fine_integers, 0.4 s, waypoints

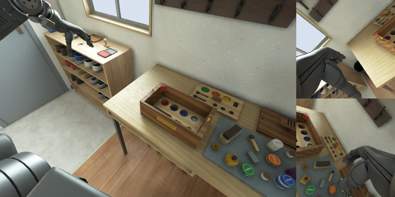R 446 -268 1238, 0 -1 -100, 98 20 0, 44, tips 13 11 104, 20 68 105, 5 68 105, -9 34 55, -18 33 50. L 495 482 1251, 1 0 -100, -97 26 -1, 81, tips 13 10 103, 18 -89 104, 3 -90 105, -11 -90 102, -24 -88 86. Base. Head 22 47. Camera 126 37 1504, 63 26 -73, 38 -92 0
44641,-26811,123805,19810,24306,-66,4428,1277,1085,10435,1970,6761,10537,516,6785,10488,-851,3376,5544,-1796,3291,4995,49496,48230,125098,-19129,24892,-120,8060,1264,1034,10330,1774,-8903,10426,338,-8952,10525,-1055,-9011,10210,-2367,-8787,8574,0,0,0,3907,8133

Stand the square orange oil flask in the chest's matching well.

44676,-27071,123731,19834,24330,-12,4418,1290,1056,10437,1968,6704,10545,563,6776,10529,-860,3310,5537,-1802,3295,4999,49546,47961,125196,-19126,24864,-9,8060,1262,1034,10330,1774,-8903,10426,338,-8953,10525,-1055,-9011,10210,-2367,-8787,8574,-1006,3047,362,3904,8133
